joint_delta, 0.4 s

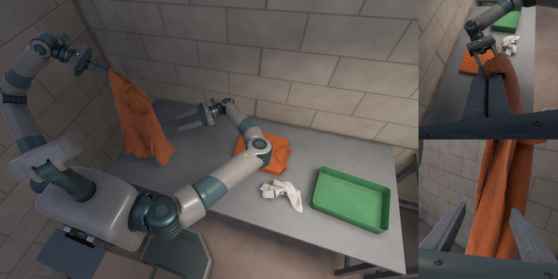R joints 80 36 -92 79 -11 79 -98, 557 -42 488, -55 83 -11, 83 56 0, 70. L joints 115 58 -70 111 129 -68 -9, 506 151 786, 22 -77 -60, -96 -28 0, 3. Torso joints 924. Base. Camera -42 -505 1342, 52 27 -81, 33 -94 -10

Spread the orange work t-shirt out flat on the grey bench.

R492558506581500402511504 L563509460569369532721497 B500500500
